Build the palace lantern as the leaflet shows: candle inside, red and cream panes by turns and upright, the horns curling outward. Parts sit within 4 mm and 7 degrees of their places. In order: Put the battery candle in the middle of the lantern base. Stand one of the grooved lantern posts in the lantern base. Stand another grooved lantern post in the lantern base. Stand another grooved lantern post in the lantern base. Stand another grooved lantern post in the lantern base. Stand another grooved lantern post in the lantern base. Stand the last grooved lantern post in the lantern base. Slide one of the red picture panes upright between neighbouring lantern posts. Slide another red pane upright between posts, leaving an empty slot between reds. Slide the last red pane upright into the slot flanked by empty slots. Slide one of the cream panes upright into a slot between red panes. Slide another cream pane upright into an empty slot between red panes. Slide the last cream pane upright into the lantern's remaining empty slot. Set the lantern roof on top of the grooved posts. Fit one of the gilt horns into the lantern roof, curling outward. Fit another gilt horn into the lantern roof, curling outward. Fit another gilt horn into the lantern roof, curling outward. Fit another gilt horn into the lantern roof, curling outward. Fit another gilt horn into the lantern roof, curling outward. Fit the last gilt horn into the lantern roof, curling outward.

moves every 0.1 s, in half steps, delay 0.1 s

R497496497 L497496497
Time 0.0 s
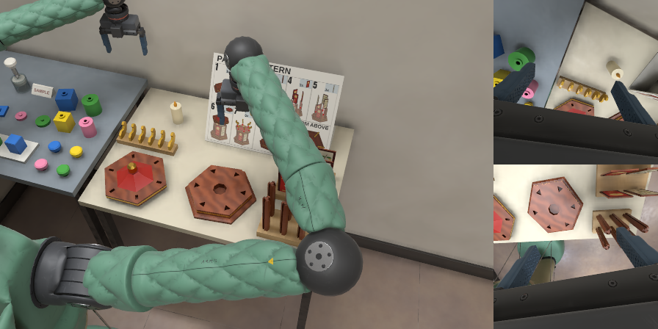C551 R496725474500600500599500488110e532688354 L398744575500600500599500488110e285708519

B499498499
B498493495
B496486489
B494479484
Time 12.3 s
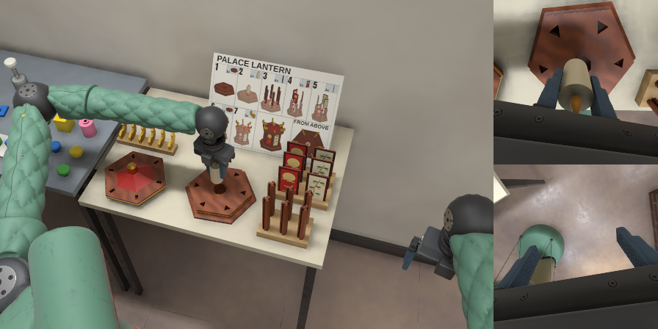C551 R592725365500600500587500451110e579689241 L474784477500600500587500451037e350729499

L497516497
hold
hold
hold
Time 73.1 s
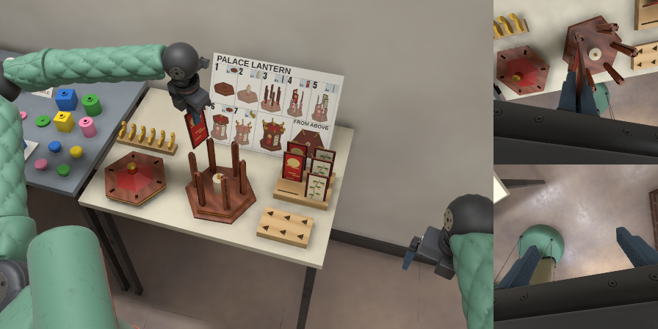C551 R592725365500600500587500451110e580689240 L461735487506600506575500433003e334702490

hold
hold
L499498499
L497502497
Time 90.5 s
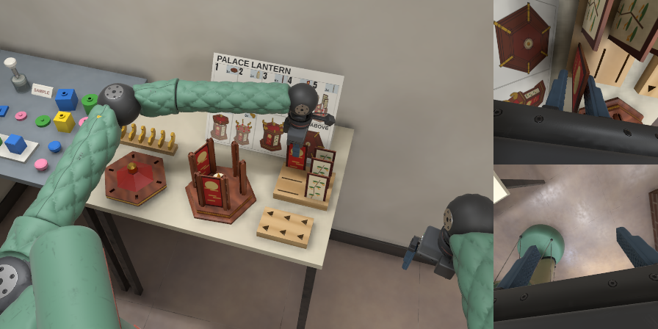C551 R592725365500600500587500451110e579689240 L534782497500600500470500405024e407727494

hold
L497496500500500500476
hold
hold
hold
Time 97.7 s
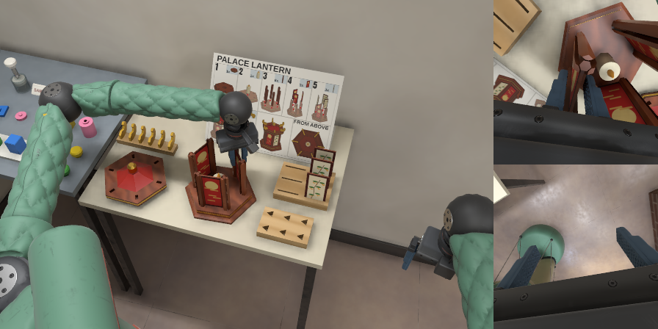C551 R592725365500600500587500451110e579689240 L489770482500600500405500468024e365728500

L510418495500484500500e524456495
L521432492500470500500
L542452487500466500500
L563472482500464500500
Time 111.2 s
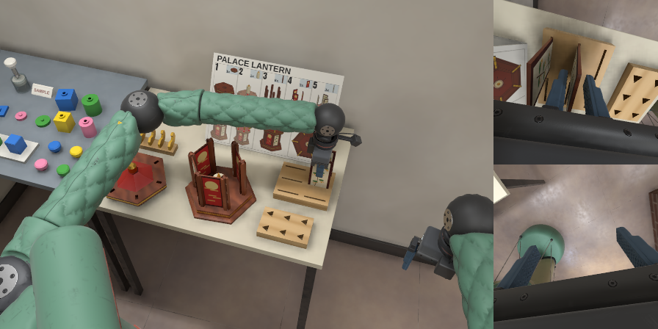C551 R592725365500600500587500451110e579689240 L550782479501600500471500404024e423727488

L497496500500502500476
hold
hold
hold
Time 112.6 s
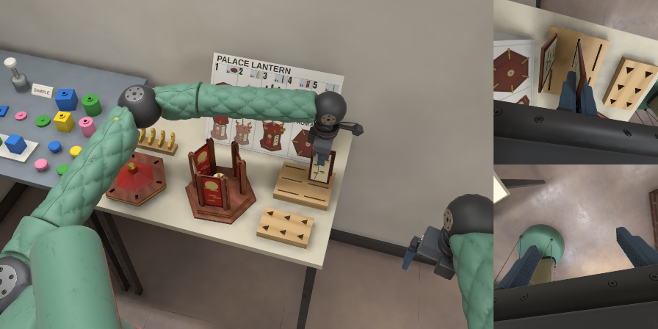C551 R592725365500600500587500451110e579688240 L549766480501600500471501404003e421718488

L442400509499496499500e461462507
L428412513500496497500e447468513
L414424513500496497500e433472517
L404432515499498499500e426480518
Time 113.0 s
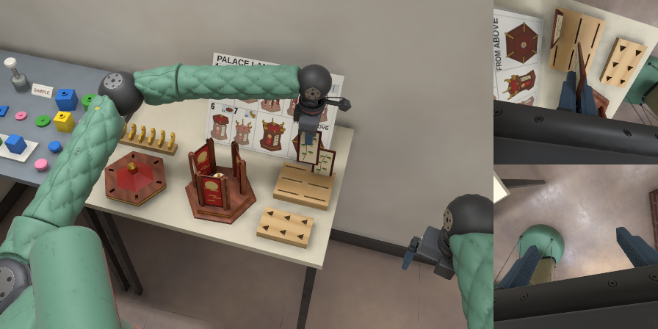C551 R592725365500600500587500451110e579688240 L532745483504600500474501403003e407709491

L400442516499498499500e420488519
L397450517499496499500e416494517
L394454517499496499500e414492513
L393454518499498499500e411492510
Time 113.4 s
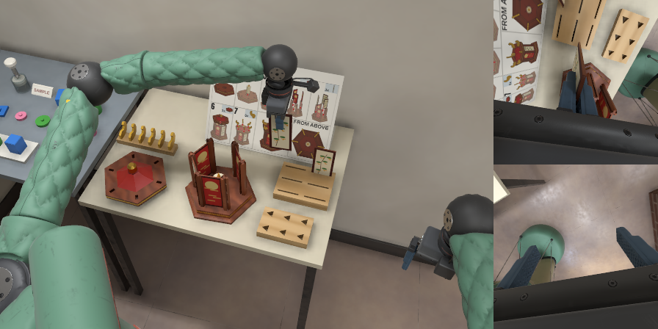C551 R592725365500600500587500451110e579689240 L511735486506600500476501403003e386706495

L394458517499498499500e414496507
L393460518499498499500e414500505
L390466518499498499500e408504502
L394476517499496499500e409510500
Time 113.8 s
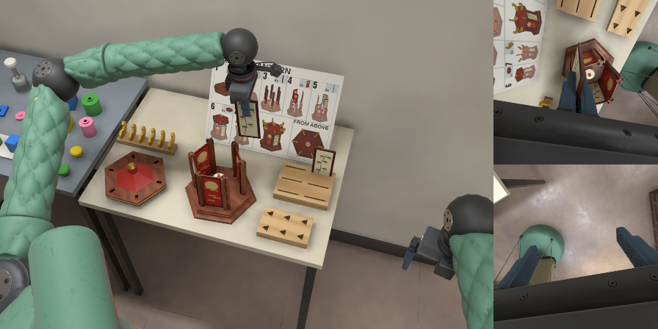C551 R592725365500600500587500451110e579689240 L491728490507600499478501403003e365705496

L409502513499496499500e421518500
L431528510499496499500
L462536506
L486532503
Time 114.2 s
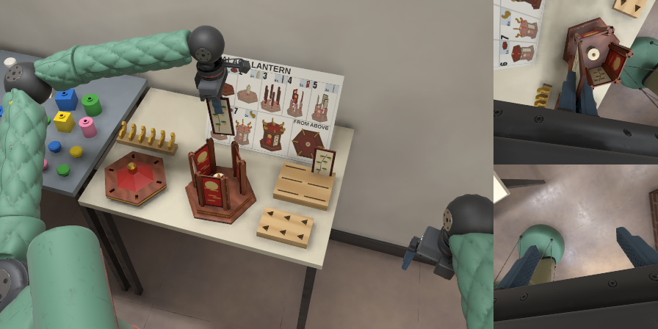C551 R592724365500600500587500451110e580689240 L476732492508600499480500402003e350709496

L499518499
L499504499
hold
hold
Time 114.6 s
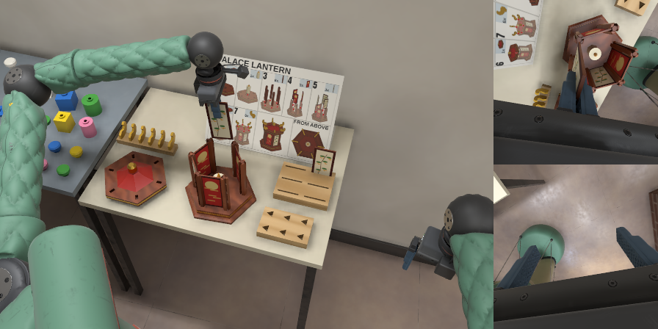C551 R592725365500600500587500451110e580689240 L476735492508600499480500402003e349710496

hold
L497502500499500499500
L497504500
L496504502
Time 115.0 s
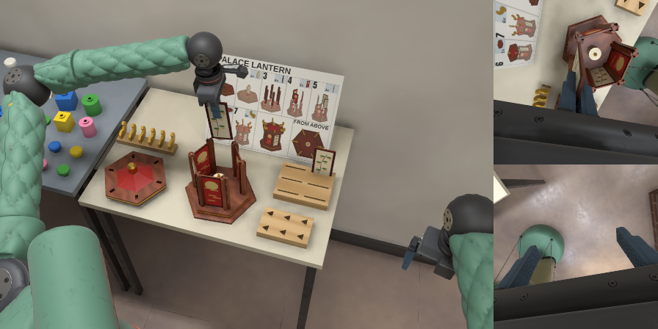C551 R592725365500600500587500451110e580689240 L476736493509600498480500402003e349711496

L494504500
L493506499
L493508499
L494508500
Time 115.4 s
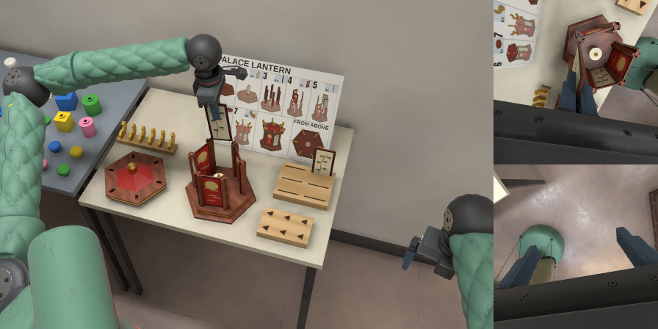C551 R592725365500600500587500451110e580689240 L475737493509600498480500402003e348712496

L494508500
L496508499
L499508499
L500506497
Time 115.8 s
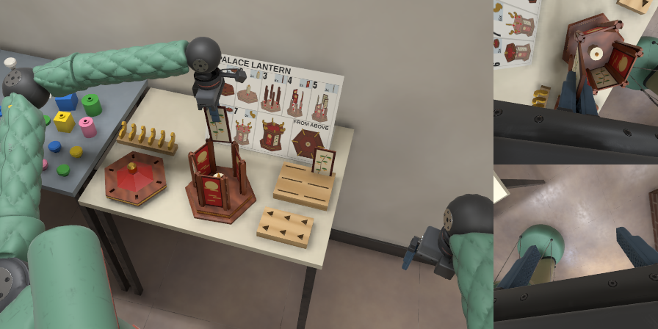C551 R592725365500600500587500451110e580689240 L475740493509600498480500402003e348713496

hold
hold
hold
L500504500500500506500
L503510500502500510500
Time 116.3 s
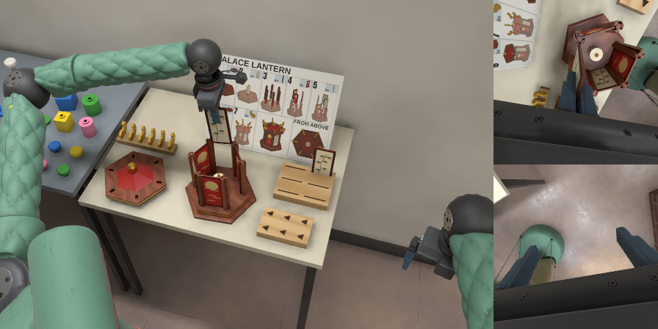C551 R592725365500600500587500451110e580689240 L475740493508600498480500402003e349714496

L507520498503500511500
L506528497503500511500e531502505
L503546497e523512505
L499560499e510528507
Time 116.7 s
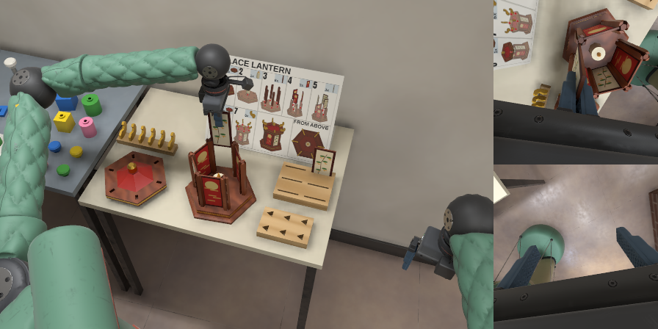C551 R592725365500600500587500451110e580689240 L477746492500600500480500402003e353714497

L496570499e502534507
L497570500
L499572499
L499570499
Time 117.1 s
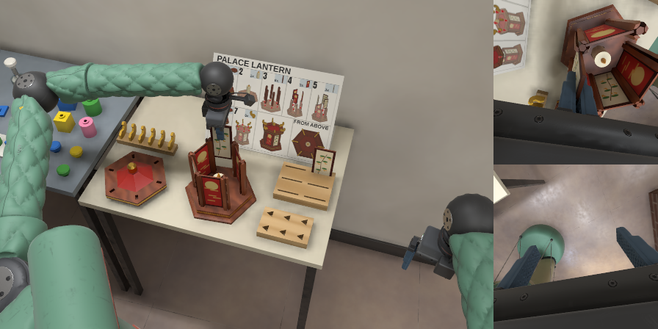C551 R592724365500600500587500451110e580689240 L477761493500600500480500402003e352721498

L496560499
L496546499
L496530499
L497520500
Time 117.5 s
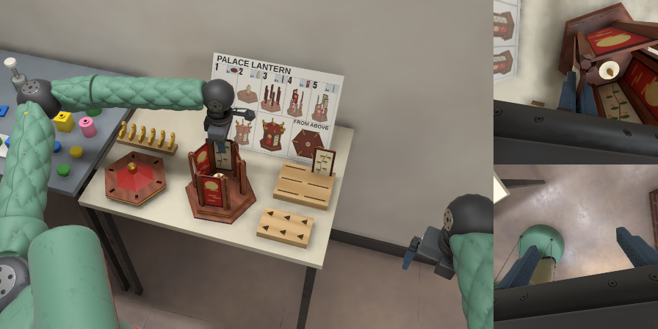C551 R592725365500600500587500451110e580689240 L477774492500600500480500402003e351727499

Le510500501
hold
hold
L497498497500500500521
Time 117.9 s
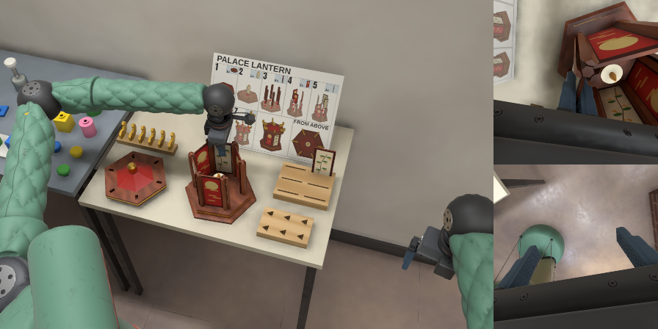C551 R592725365500600500587500451110e580689240 L477775492500600500480500402003e351726499

hold
hold
L497498500
L497496500
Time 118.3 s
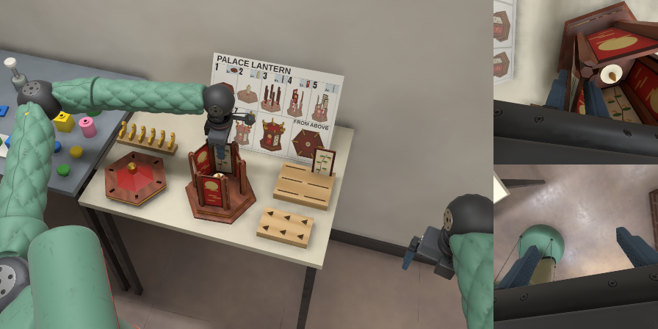C551 R592725365500600500587500451110e579689240 L477776492500600500480500402024e351726499

L497484500
L497468500
L499442499
L504420498
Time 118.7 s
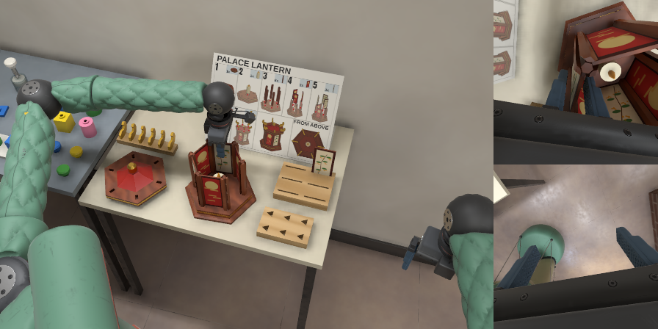C551 R592725365500600500587500451110e579689240 L477769492500600500480500402024e351724499

L524414498500502500500e540462499
L551426498500504500500e566460499
L579456497500504500500
L596490496500504500500
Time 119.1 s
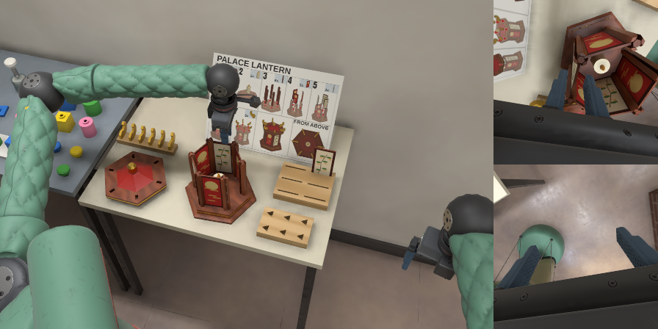C551 R592725365500600500587500451110e580689240 L488755492500600500478500402024e363716498

L602508496500504500500
L605512496501504499500e613506496
L602510496e610502490
L603510495501504499500e611506486
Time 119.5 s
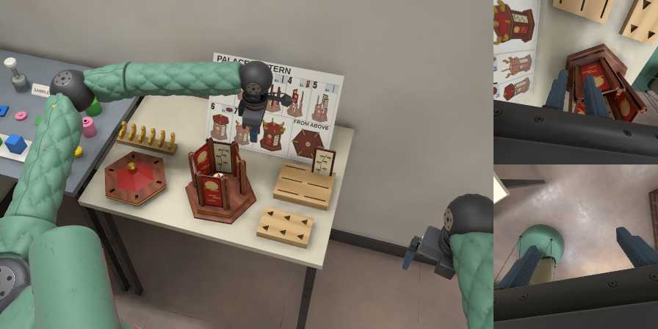C551 R592725365500600500587500451110e579689240 L507757492499600499476499403024e385716497

L605512496e615512482
L603514498501504499500e612510476
L602514496e611512472
L602512496501504499500e611512466
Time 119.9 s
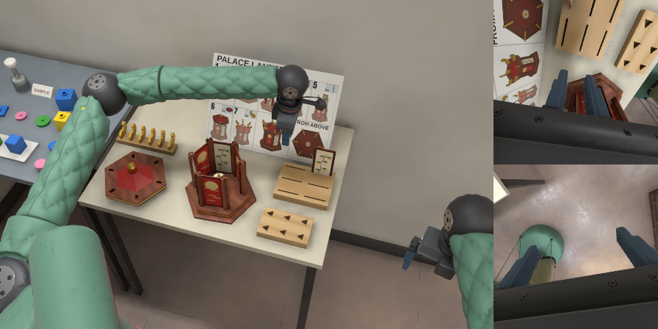C551 R592725365500600500587500451110e579689240 L530760491499600499473499404024e407717493

L598510498
L585508497501502499500
L561506496
L537502499
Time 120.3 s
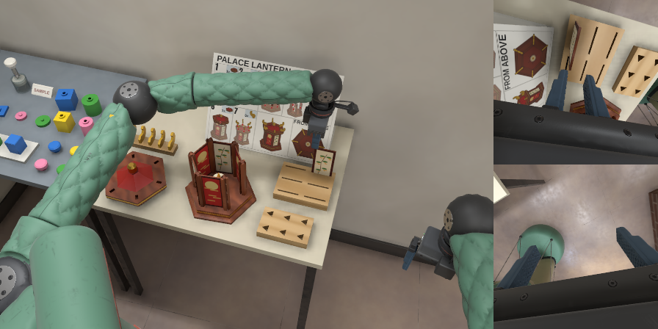C551 R592725365500600500587500451110e579688240 L550763490499600499472499404024e425719486

L514498502
L503498500501502499500
hold
hold
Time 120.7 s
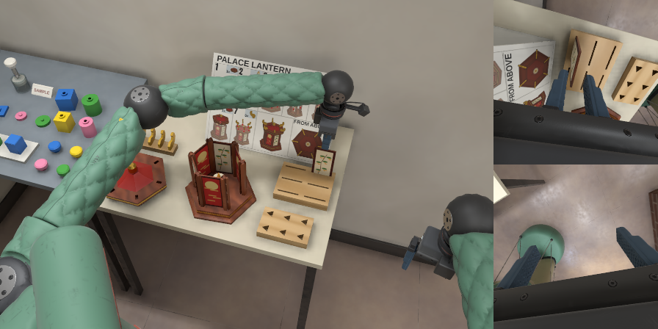C551 R592724365500600500587500451110e579688240 L554763490499600500471500404024e427719485

L497514503
L499534507500500497500e508524500
L497560506e509538503
L497574503e510544501
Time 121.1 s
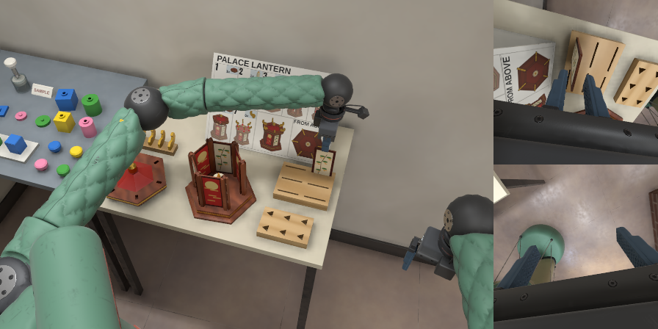C551 R592724365500600500587500451110e579688240 L554771491500600500471500404024e427723486

L497570500
L499544499
L497516497
hold
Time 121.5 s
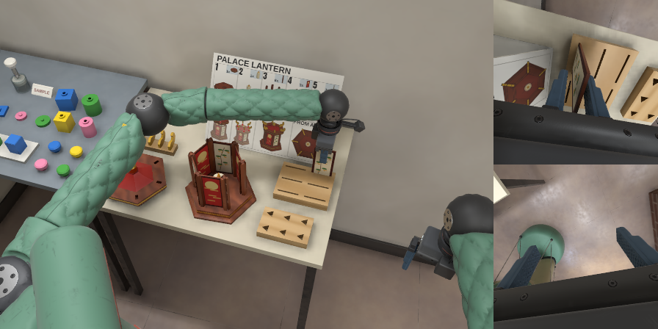C551 R592725365500600500587500451110e579689240 L554782491500600500471500404024e427728487

hold
L497498500500500500476
hold
hold
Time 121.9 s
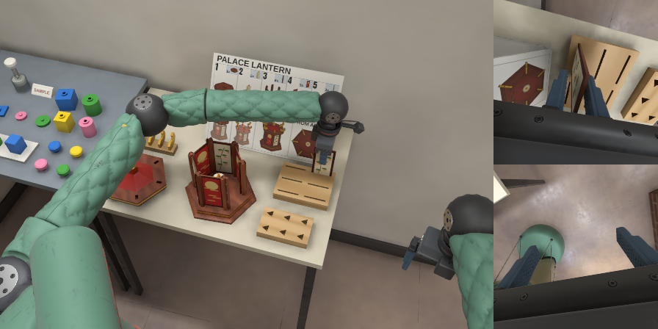C551 R592725365500600500587500451110e579688240 L554782491500600500471500404024e427729487

L497496497
hold
hold
hold
